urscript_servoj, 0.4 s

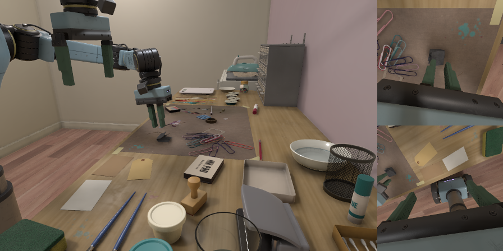R joints 106 -2 -88 69 -76 98 -109, 450 69 249, 0 0 -100, 0 -100 0, 110. L joints 68 58 -72 103 73 -87 -48, 471 318 59, 13 1 -99, -99 1 -13, 19. Torso joints 175. Camera 843 -338 312, -35 88 -33, 93 37 -2
servoj([1.8452, -0.0267, -1.5281, 1.1977, -1.3261, 1.7021, -1.8951]) # right
rq_move(0) # right
servoj([1.1905, 1.0124, -1.2485, 1.7933, 1.2812, -1.5148, -0.8339]) # left
rq_move(211) # left
set_torso([0.175])

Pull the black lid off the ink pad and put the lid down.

servoj([1.7654, 0.0358, -1.5258, 1.1932, -1.3024, 1.6135, -1.6746]) # right
rq_move(37) # right
servoj([1.1965, 0.9379, -1.1974, 1.7337, 1.2236, -1.4714, -0.5404]) # left
rq_move(115) # left
